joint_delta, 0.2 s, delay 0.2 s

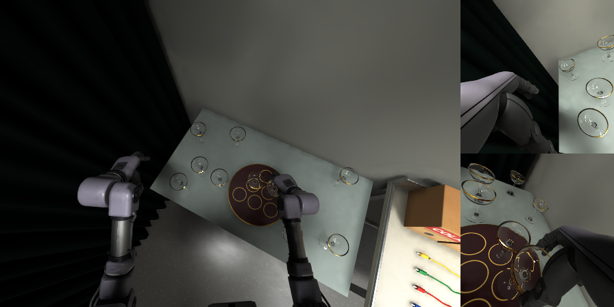R joints -18 -3 105 10 -53 -21, 365 -226 157, -1 0 -100, 96 27 0, 80, tips 15 2 124, 25 98 126, 5 97 125, -12 43 56, -28 40 51. L joints -9 15 127 11 -80 9, 418 321 338, 0 1 -100, -100 0 0, 96, tips 15 12 123, 26 -105 124, 5 -106 125, -11 -40 66, -27 -37 60. Torso joints 698. Base. Head -3 69. Camera 216 -3 1011, 36 -2 -93, -5 -100 0

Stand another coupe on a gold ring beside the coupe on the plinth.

R504488486488511502485t501517500i500494501m500489500r500500500l500500500 L500501500501500501500t500500500m500500500r500500500l500500500 E500500
